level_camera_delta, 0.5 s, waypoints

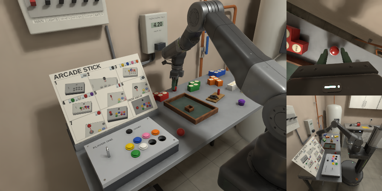R 161 471 1009, -11 99 5, 46 0 89, 43. Base. Camera 1305, -4 46 89, 100 9 0

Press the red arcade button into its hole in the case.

R501501500500500500457 B500500500
